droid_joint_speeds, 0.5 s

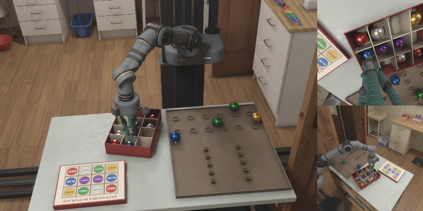R joints 1 37 55 62 -21 73 23, 594 -302 97, 0 0 -100, -99 -15 0, 22. Torso joints 775. Base. Camera 1796 -216 1164, -79 3 -61, 7 100 -4

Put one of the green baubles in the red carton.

[-0.71, 0.63, -0.44, 0.81, 0.15, -0.45, 0.22, 0.83, -0.001, 0.000, 0.000, 0.000]
